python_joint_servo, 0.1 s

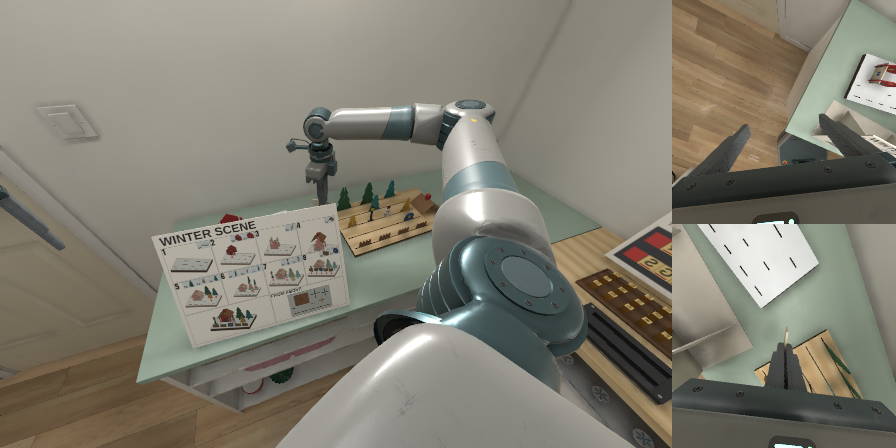R joints 96 70 -100 104 91 -86 9, 548 -470 148, 0 0 -100, 43 -90 0, 2. L joints 104 27 -90 79 101 -99 58, 684 160 308, 0 1 -100, 9 -100 -1, 128. Torso joints 704. Base. Head -47 44. Camera 112 -62 633, 49 -53 -70, -73 -68 0
right.servo_j([1.681, 1.217, -1.740, 1.818, 1.593, -1.497, 0.154])
right.gripper.move(0.002)
left.servo_j([1.813, 0.475, -1.571, 1.387, 1.761, -1.721, 1.014])
left.gripper.move(0.128)
torso.move(0.704)
base.move(0.000, 0.000, 0.000)
head.move(-0.822, 0.769)

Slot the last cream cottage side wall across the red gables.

right.servo_j([1.685, 1.060, -1.743, 1.734, 1.608, -1.490, 0.417])
right.gripper.move(0.000)
left.servo_j([1.811, 0.476, -1.572, 1.389, 1.761, -1.720, 1.015])
torso.move(0.705)
head.move(-0.819, 0.769)
